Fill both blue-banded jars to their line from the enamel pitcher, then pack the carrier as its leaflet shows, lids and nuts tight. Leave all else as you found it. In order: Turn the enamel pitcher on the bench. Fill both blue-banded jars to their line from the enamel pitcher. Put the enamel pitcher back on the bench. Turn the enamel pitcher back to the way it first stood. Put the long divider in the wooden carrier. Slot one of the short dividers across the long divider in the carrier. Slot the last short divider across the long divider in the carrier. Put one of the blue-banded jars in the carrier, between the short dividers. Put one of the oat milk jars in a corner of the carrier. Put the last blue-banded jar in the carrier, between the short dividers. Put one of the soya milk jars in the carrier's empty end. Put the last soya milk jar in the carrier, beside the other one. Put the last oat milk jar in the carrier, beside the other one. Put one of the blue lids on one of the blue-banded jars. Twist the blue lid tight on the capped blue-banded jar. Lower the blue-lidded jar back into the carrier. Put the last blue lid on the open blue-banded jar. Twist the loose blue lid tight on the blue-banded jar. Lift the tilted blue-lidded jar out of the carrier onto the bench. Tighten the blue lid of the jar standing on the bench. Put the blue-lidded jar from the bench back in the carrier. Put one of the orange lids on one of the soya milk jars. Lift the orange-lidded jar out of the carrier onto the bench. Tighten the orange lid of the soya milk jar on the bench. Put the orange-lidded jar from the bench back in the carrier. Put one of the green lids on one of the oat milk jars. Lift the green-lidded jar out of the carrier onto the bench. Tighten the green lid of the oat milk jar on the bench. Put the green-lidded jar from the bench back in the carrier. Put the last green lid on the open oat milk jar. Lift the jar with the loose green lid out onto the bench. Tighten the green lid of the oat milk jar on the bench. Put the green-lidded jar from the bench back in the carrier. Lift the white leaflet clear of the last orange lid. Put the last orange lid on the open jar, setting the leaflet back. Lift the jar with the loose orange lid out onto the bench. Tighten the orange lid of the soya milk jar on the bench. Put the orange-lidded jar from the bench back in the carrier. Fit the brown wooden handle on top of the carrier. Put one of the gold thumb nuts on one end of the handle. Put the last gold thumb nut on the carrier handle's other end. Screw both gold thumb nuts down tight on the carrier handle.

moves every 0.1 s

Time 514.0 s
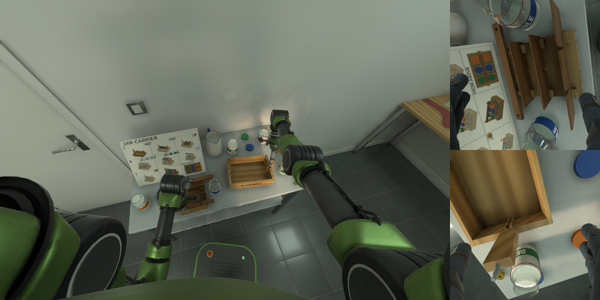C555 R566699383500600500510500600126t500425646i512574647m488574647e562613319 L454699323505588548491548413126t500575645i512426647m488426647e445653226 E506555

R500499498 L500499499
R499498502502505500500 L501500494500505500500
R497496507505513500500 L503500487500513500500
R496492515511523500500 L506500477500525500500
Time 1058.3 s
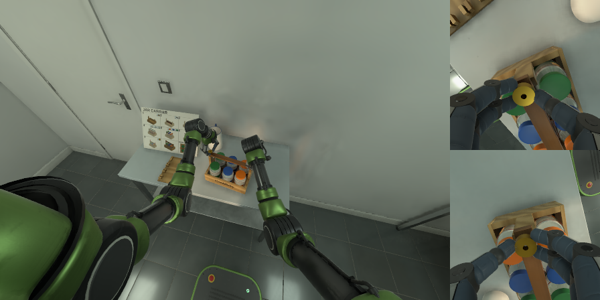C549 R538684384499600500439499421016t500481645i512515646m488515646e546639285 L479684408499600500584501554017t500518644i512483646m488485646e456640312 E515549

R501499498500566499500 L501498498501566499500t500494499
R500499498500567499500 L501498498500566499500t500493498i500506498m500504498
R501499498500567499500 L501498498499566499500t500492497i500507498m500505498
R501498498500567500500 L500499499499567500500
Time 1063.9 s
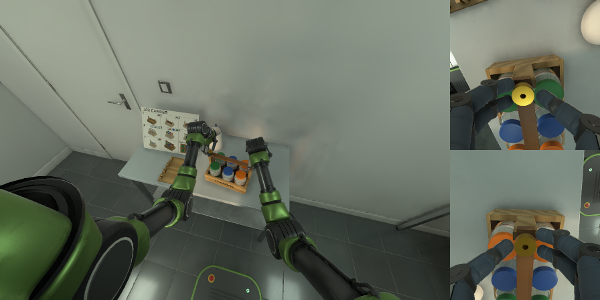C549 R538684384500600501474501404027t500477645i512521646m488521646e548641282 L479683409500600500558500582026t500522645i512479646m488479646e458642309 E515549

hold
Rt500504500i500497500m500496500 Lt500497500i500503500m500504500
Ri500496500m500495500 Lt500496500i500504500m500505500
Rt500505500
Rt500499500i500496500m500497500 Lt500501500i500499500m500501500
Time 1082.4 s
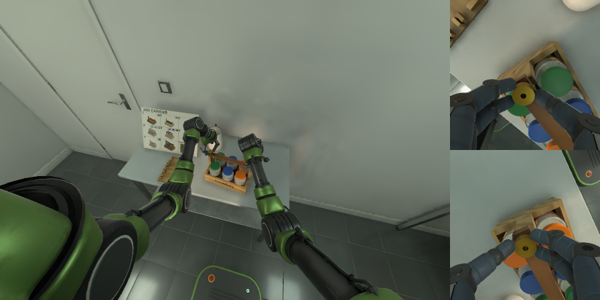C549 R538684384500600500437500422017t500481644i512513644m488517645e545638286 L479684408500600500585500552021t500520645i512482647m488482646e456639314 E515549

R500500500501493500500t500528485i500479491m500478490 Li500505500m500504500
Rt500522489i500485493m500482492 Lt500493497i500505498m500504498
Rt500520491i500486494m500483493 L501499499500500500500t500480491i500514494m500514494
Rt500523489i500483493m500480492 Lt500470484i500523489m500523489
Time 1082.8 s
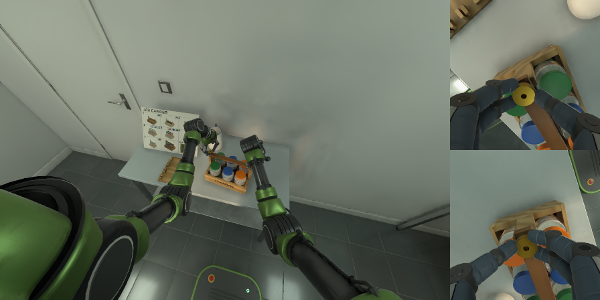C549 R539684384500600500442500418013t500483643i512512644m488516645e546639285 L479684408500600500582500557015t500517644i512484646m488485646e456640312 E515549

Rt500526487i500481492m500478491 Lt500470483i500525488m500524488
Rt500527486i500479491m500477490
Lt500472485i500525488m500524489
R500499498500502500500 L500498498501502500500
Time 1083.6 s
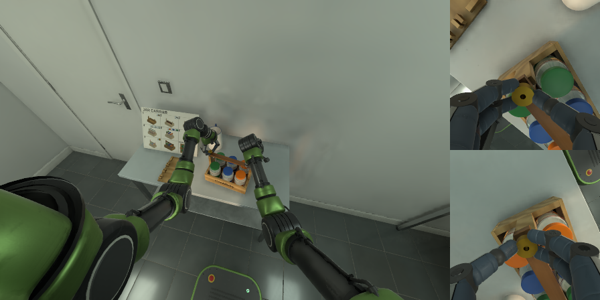C549 R538684384500600500429500430013t500484643i512511644m488516645e544637287 L479684408499600500591501542013t500515643i512485646m488486645e456638314 E515549

R500499499500530500500 L500498498500530499500
R500499499500528500500 L500498499500528499500
R500499499500520499500 L501498499500520500500
hold
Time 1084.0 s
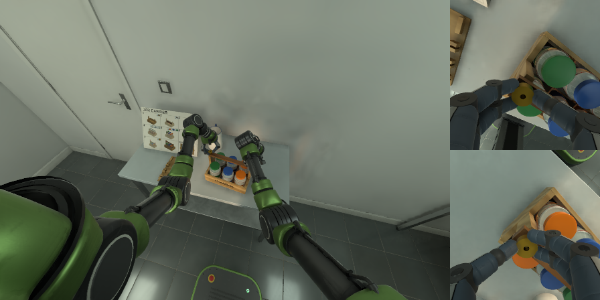C549 R538684384500600500411500455013t500484643i512511644m488516645e543633291 L480684408500600500599500511013t500515643i512485646m488486645e455634319 E515549

hold
hold
R500499499501501500500
hold
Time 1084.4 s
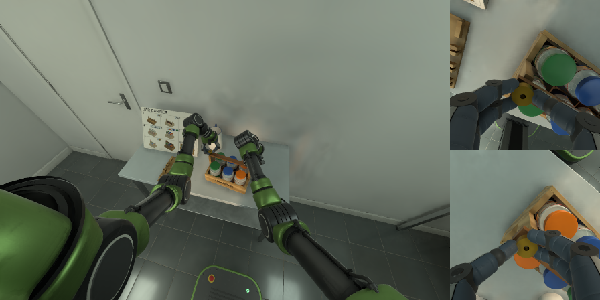C549 R538684384500600500409500458013t500484643i512511644m488516645e542632292 L480684408500600500600500509013t500515643i512485646m488486645e456634320 E515549

hold
Rt500520491i500484493m500482493 Lt500479490i500520491m500518492
Rt500507497i500494498m500494498 Lt500492497i500507498m500507498
Rt500499500i500501500m500501500 Lt500501500i500499500m500499500
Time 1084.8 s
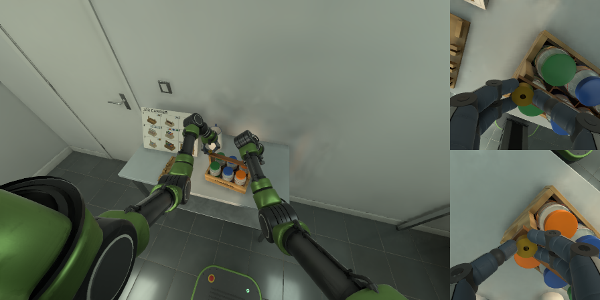C549 R538684384500600501409500458014t500483643i512511645m488516645e542632292 L480684408500600500600500509014t500516644i512484646m488485646e456634320 E515549

Rt500499500i500502500m500502500 Lt500502500i500498500m500498500
Lt500502500i500498500m500498500
hold
L500499499
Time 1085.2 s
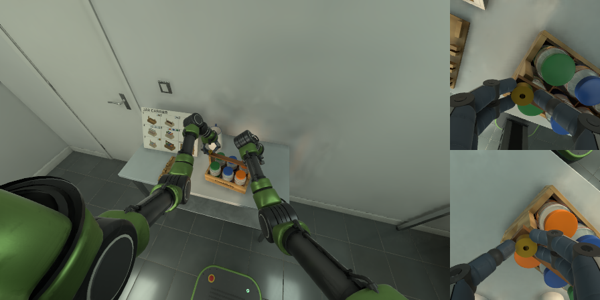C549 R538684384500600501409501458018t500481643i512514645m488518645e542632292 L480684408500600500600500508020t500519644i512481647m488482646e456633320 E515549

Lt500499499m500500499
R501499499500497500500t500501499 L500499499500497500500i500500499
R501499499500481500500i500499500 L500499499500481500500t500499500
R500500499500462500500m500499500 L500499499500462500500
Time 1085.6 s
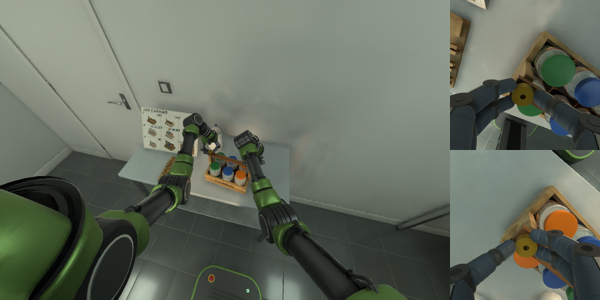C549 R538684384500600501412500453018t500481643i512514645m488518645e543633291 L480684408500600500599500514020t500518643i512481646m488481646e456634319 E515549

R500499499500448500500 L500500498500448500500
R501499499500446500500t500495502i500503501m500498501 L501499498501446500500t500504502i500502501m500498501
R501499499501461500500m500498501 L501499499501461500500i500503501
R501499499501479500500t500496502m500497501 L501498499501479500500
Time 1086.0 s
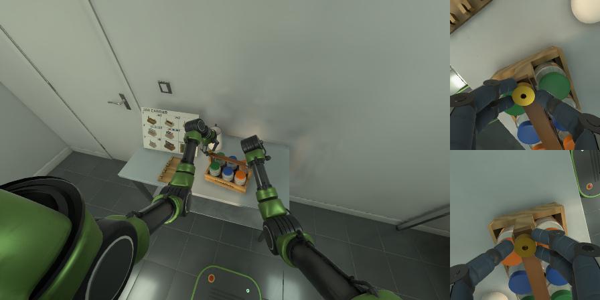C549 R538684384500600500452500412022t500477644i512517646m488517646e546639284 L479684408500600500575500566023t500521645i512482647m488480646e457641311 E515549

Rm500496500 L501499500t500495499i500503499m500503500
Rm500499500 Lt500482493i500513495m500513496
Rt500513496i500491497m500491496 Lt500471485i500522490m500522491
Rt500525490i500482493m500482492 Lt500473485i500523489m500522490
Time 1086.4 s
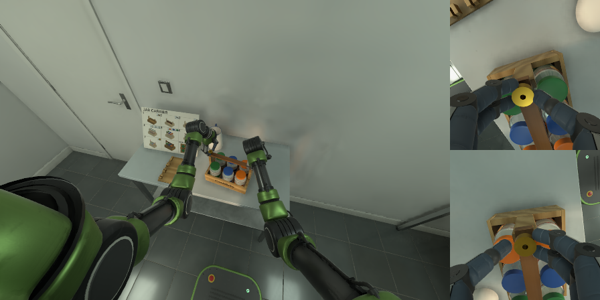C549 R538684384500600500457500410021t500478645i512516646m488515646e547640283 L480684409500600500571500571015t500516644i512484646m488483646e457641311 E515549

Rt500531484i500476489m500475488 L501498498t500480490i500518492m500517493
Lt500478489i500520491m500519492
Ri500477490m500475488 Lt500475487i500523490m500522491
R501498498500502500500 L501498498501502500500t500474486i500524489m500523490
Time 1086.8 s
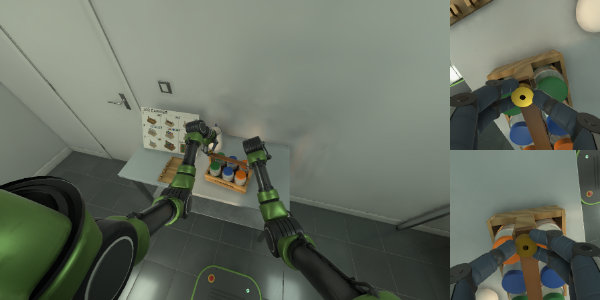C549 R538684384500600500457500410014t500483643i512513645m488514646e547640283 L480684408500600500571500571014t500515643i512485646m488483645e457641310 E515549

R501498498500510500500 L501498498501510500500
R501498498500519500500i500478489 L501498498500520500500
R501498498501526500500 L501498498500527500500
R501498498501529500500 L501498498500529499500
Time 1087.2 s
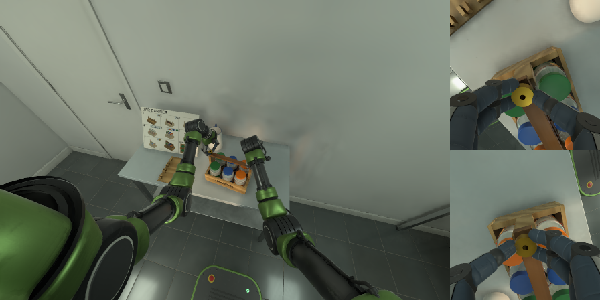C549 R538684384500600500443500418014t500482643i512513645m488514646e546639285 L480684408499600500582500557014t500515643i512485646m488484645e457640312 E515549

R501498498501530500500 L501498498500530499500
R501498498500529500500 L501498498500528499500
R501498499500520499500 L501498498500520500500
R501498499500511499500 L501498498501511500500
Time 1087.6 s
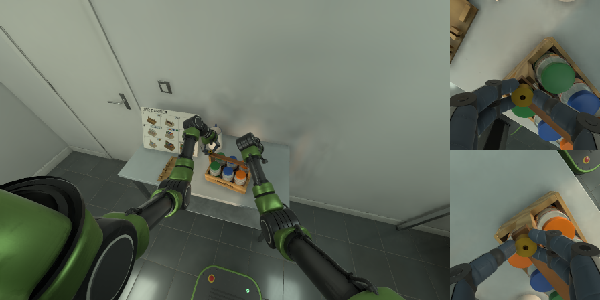C549 R538684384500600500419500441014t500483643i512513645m488514646e544635288 L480684408500600500596500529015t500516643i512484646m488483645e456636316 E515549

hold
hold
hold
Rt500520491i500483493m500480492 Lt500480490i500519492m500518493
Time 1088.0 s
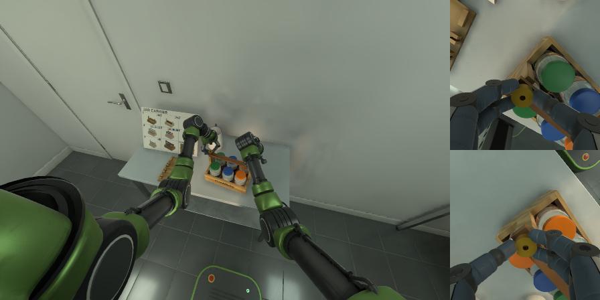C549 R538684384500600500418500443014t500482643i512513645m488514646e543635289 L480684408500600501597500526015t500516643i512485646m488483645e456636317 E515549

Rt500507498i500494498m500493498 Lt500493497i500507498m500506498
Rt500499500i500501500m500501500 Lt500501500i500499500m500499500
Rt500498500i500502500m500502500 Lt500502500i500498500m500498500
hold
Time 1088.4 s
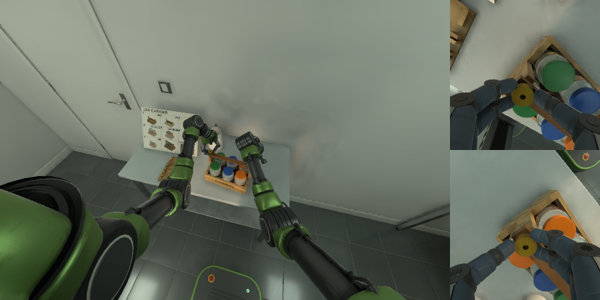C549 R538684384500600500418500443018t500480644i512515646m488516646e543635289 L480684408500600501597500526019t500518644i512482646m488481646e456636317 E515549

hold
R501500498500497500500m500499499 L500499499500497500500
R501500498500481500500i500499499 L500499499500481500500
R501500498500462500500 L500499499500462500500
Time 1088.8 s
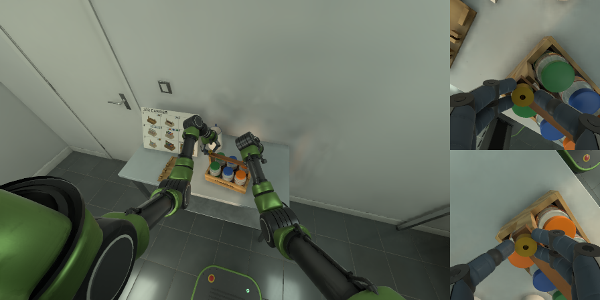C549 R538684384500600500421500439020t500480643i512516646m488517646e544635289 L480684408500600500595500531020t500519643i512482646m488481646e456637316 E515549

R501499498500448500500i500498499 L500499498500448500500t500499500
R501499498501446500500t500499502i500502501m500502501 L501498498500446500500t500504502i500503501m500498501
R501499499501461500500t500504502 L502498498501461500500i500504501
R501499499501479500500t500508498i500494499m500492498 L502498499501479500500i500504500
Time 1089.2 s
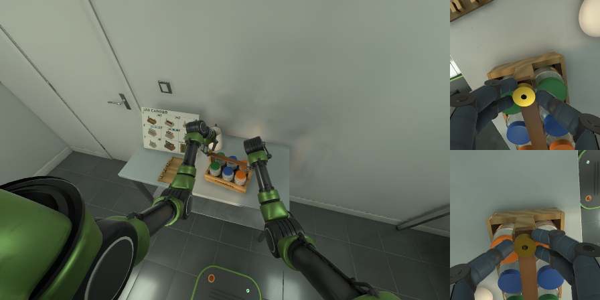C549 R538684384501600500468501405021t500479645i512517646m488518646e548641283 L479684409500600500562500578023t500521645i512483647m488480646e457642310 E515549

Rt500521490i500483493m500482492 Lt500489496i500508496m500509497
Rt500526485i500478490m500477489 Lt500476490i500518492m500519493
Rt500527484i500480490m500476488 Lt500469483i500526487m500525489
Rt500526486i500482492m500476489 Lt500475487i500524489m500520492
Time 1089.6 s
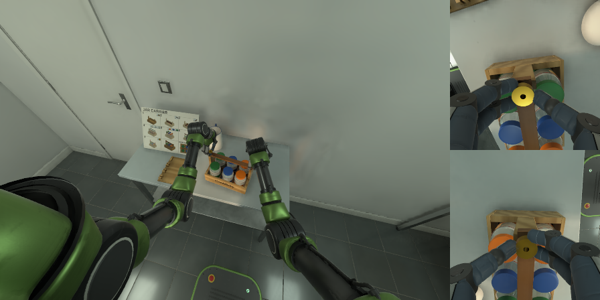C549 R539684384501600500473501404013t500483643i512511644m488516646e548641282 L479684408500600500557500582015t500516643i512483646m488484645e458642308 E515549

Ri500484493 Lt500474486i500527487m500521491
R499498498500502501500 L500498499500502499500t500473486i500528487m500522491
R499498498500510501500m500475488 L500498499500510499500
R499498498500519500500 L500498499500519500500m500522490
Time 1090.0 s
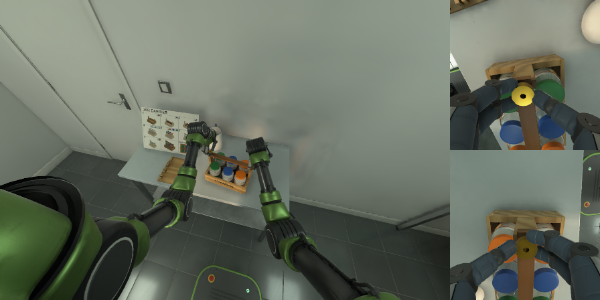C549 R539684384500600500470500404012t500483643i512510644m488516646e548641282 L479684408500600500560500580014t500516643i512483646m488485645e457642309 E515549

R498498499501526500500 L501498499501526500500
R498498499501529500500 L501498499501528500500t500475487i500526487m500519491
R498498499501530500500t500524487i500488494 L500498499501529499500i500527487m500519491
R498498500501529500500i500490495m500473487 L500498499500528499500t500474486i500529486m500520490
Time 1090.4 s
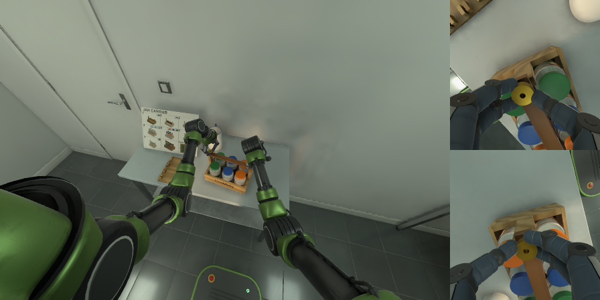C549 R539684384500600500443500418011t500484642i512506643m488517646e546639285 L479684408500600500582500558013t500515643i512483646m488487645e456640312 E515549

R498498500500521500500 L500498499500520499500
Ri500493497m500471486 L500498499500511500500m500519491
hold
hold
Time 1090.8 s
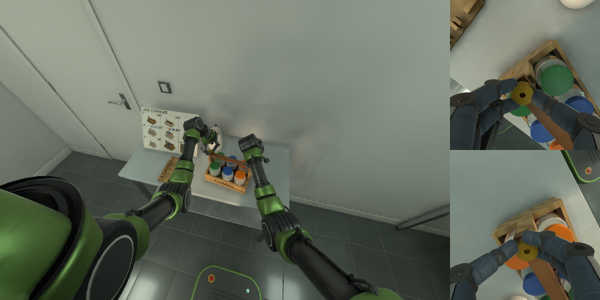C549 R539684384500600500430500429010t500484642i512505642m488518646e545637287 L479684408500600500590500543013t500515643i512483646m488488644e456638314 E515549

Rt500525488i500492497m500468485
R498498501
hold
L499498499
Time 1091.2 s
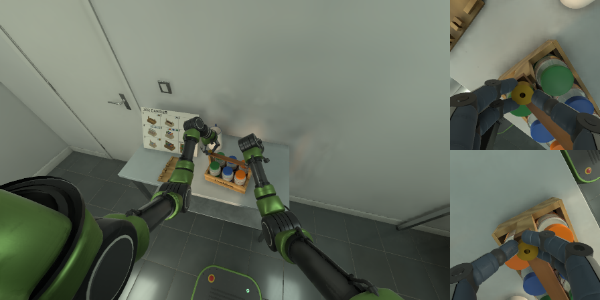C549 R539684384500600500430499429010t500485642i512505643m488518646e545637287 L479684408500600500590500543013t500515643i512483647m488488644e456638315 E515549

L499497499
hold
Rm500467483
hold
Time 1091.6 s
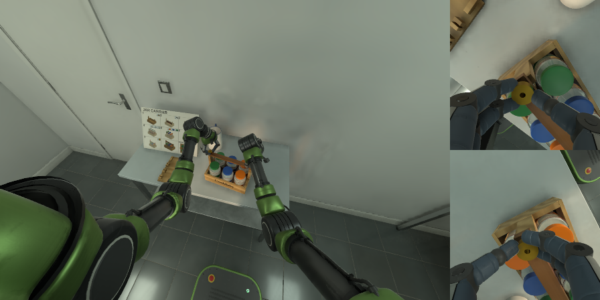C549 R539684384500600500430499429010t500485642i512505643m488518646e544637287 L479684408500600500590500543013t500515643i512483647m488488644e455638315 E515549

hold
Rt500513494i500496498m500482493 Lt500486494i500516494m500509496
Rt500501500i500501500m500499500 Lt500499500i500501500m500501500
Rt500499500i500502500m500501500 Lt500501500i500499500m500499500
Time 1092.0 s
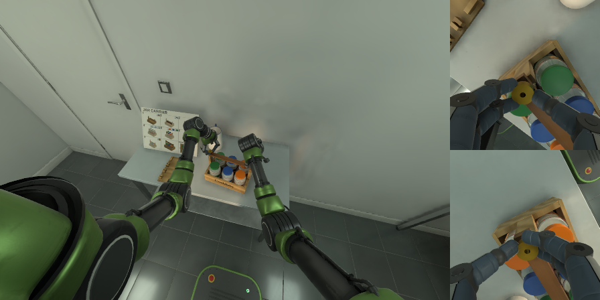C549 R539684384500600500430499429011t500484643i512505643m488519646e544637287 L479684408500600500590500543014t500516643i512482647m488487645e456638315 E515549

Rt500498500i500503500m500502500 Lt500502500i500498500m500498500
hold
Rt500499500m500501500
Li500500499m500500499
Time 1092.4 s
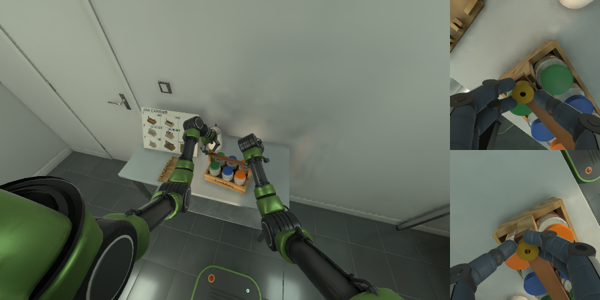C549 R539684384500600500429500429015t500482643i512507643m488521646e544637287 L479683409500600500591500542019t500519644i512480647m488484645e455638315 E515549

Ri500502501 Lt500500499
R497498500501496500500i500503501 L499499500500495500500
R496498501501486500500t500502500 L499499500500486500500
R496498501501483500500t500503503i500506504 L499499500500482500500t500496502i500504500m500496501
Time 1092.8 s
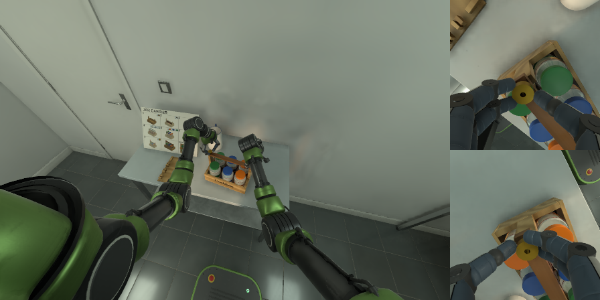C549 R539684384500600500433500426015t500482643i512507643m488522646e545638286 L479683409500600500588500547020t500519643i512480646m488484645e456638314 E515549

R497498501501487500500t500500501i500503502m500496499 L499499500t500494503m500496502
Rt500512495i500493498m500486496 L499499500500494500500t500500502i500504500
Rt500524486i500483491m500477491 Lt500494497i500509497m500507499
R497499500t500526485i500481490m500476490 Lt500482489i500518492m500518493
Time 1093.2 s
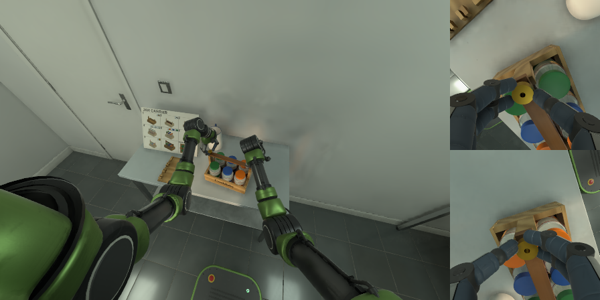C549 R538684384500600500442501418011t500485643i512506644m488518646e545639285 L479683409500600500582500557018t500517645i512482647m488481646e456639313 E515549

Rt500526485i500480490m500475489 Lt500472482i500525488m500525489
Rt500525486i500483492m500474489 Lt500475486i500522490m500520491
Ri500486493 Lt500480490i500519493m500517494
R496498500500505500500 L499498498501505499500t500482492i500518494m500515495
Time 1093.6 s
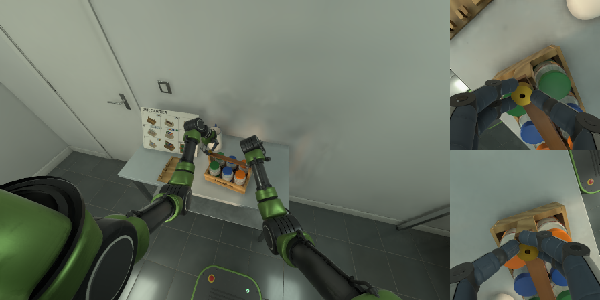C549 R538684384500600500442500419007t500486642i512502642m488519646e545639285 L479684409500600500582500557013t500515643i512484646m488484645e456639313 E515549

R496498500500514500500 L499498498500514499500
R496498500501523500500 L499499498500523499500i500518493
R496498500501528500500i500488494m500473488 L500499499500528500500t500479490i500519492m500516494
R496498500501530500500 L500499499500530500500t500476487i500521490m500518492
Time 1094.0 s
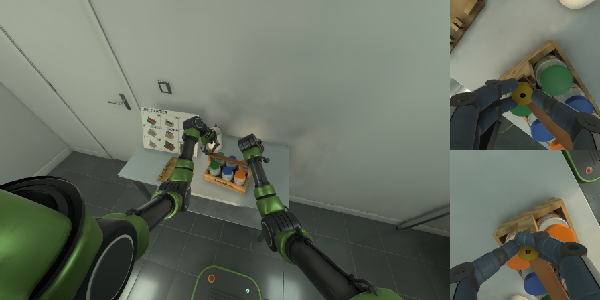C549 R538684384500600500427500432006t500486642i512498641m488520646e544637287 L479683409500600500592500538014t500515643i512484646m488485645e455637316 E515549

R496498500500531500500i500495498m500471487 L499499499500530500500t500473485i500524489m500520491
R497498501501526500500i500498499m500469486 L499499499500525499500t500472484i500527488m500521491
R498498501501517499500t500526486i500499500m500468485 Li500529486m500518491
R498498500 Lm500515493
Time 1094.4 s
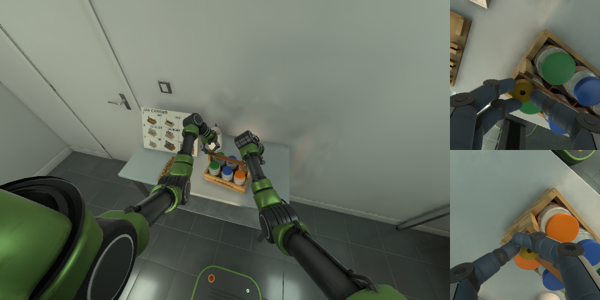C549 R538684384500600500410500456004t500487642i512495639m488520646e542633292 L479684408500600500600500510011t500514643i512482647m488490644e455634320 E515549

L500499501500502500500
R498498500500501500500 Li500530486m500512494
Ri500500501m500467484
hold
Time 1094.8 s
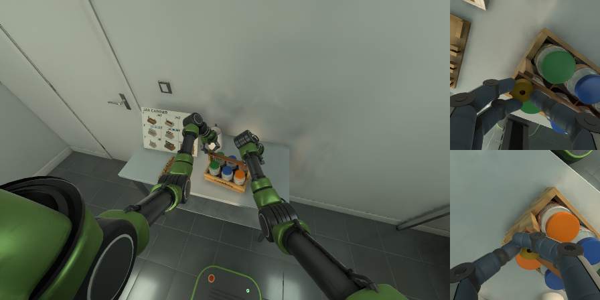C549 R538684384500600500409500458003t500487642i512495640m488520646e542632292 L479684409500600500600500508011t500514642i512481647m488491644e455633321 E515549

Rt500513494m500482493 Lt500486493i500516494m500506497
Rt500501500i500500499m500499500 Lt500501500i500501500m500501500
Rt500499500i500502500m500501500 Lt500502500i500499500m500499500
Rt500498500i500503500m500502500 Lt500503500i500498500m500498500
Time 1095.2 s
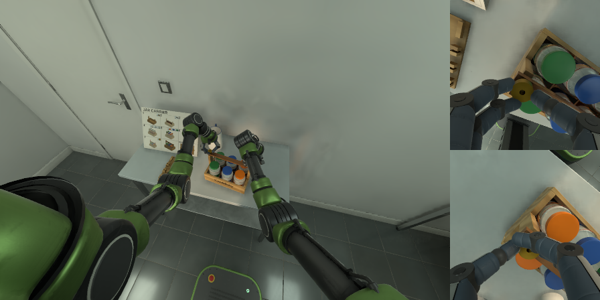C549 R538684384500600500409500458006t500485643i512494639m488522647e542632293 L479684409500600500600500508014t500516643i512479647m488489645e455633321 E515549

R499499500t500497500i500505501m500503500
hold
Ri500506502 Lt500499500m500499500
Rt500502499i500506502m500499499 Lm500499500
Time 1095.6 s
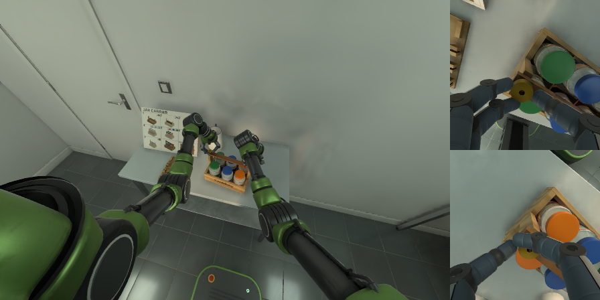C549 R538684384500600500409500458011t500482643i512495638m488525647e542632293 L479684409500600500600500508017t500517643i512478647m488488644e455633321 E515549

Ri500507503m500496500
Ri500507503 Lm500499500
R498499500500490500500i500508504 L499498501501489500500
R496500500500471500500t500501500i500508504 L498499503501470500500m500498500
